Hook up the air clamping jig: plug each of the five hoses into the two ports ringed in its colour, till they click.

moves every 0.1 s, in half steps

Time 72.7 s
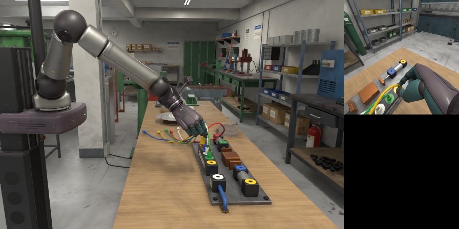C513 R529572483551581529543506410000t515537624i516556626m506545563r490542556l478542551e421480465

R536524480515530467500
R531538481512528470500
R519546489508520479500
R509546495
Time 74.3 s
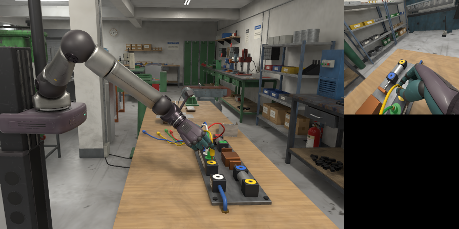C513 R535582479567570525529506405000t515537624i516556626m506545563r490542556l478542551e427495459

R498508504
R498512504496500505500
R498514499
R498514499
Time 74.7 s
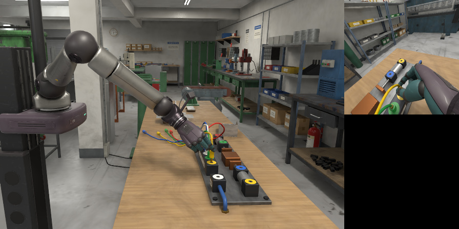C513 R535584480565573523529504404000t515537624i516556626m506545563r490542556l478542551e429496461

R497516501498506499500
R496516503498512499500
R497518505500516500500
R497522507500518500500
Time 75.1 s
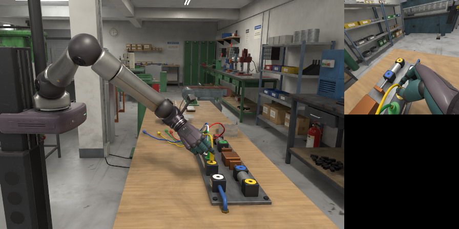C513 R535586480566572518524503403000t515537624i516556626m506545563r490542556l478542551e431498462

R496526509502518501500
R495524511500518500500
R495528511502518501500
R495532511501518503500
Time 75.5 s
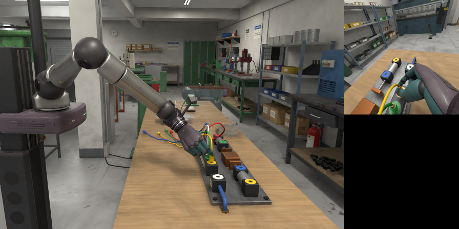C513 R535589480569572511513502401000t516537624i516555625m506545563r490542556l478542551e435500464

R495534511501516503500
R496530514501510503500
hold
hold
